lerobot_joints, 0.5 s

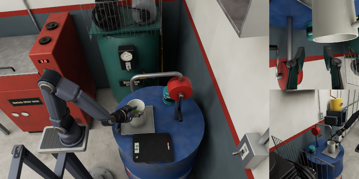R joints 19 8 8 142 -83 -43 38, 476 91 192, 55 60 -57, -73 68 0, 40. Camera 535 -539 1073, -6 66 -75, 100 -1 -9
{"j1.pos": 18.8, "j2.pos": 7.8, "j3.pos": 8.2, "j4.pos": 142.1, "j5.pos": -83.4, "j6.pos": -43.5, "j7.pos": 37.7, "grip.pos": 41}

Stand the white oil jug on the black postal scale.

{"j1.pos": 13.9, "j2.pos": 19.2, "j3.pos": 10.6, "j4.pos": 139.9, "j5.pos": -67.2, "j6.pos": -41.0, "j7.pos": 22.6, "grip.pos": 33}
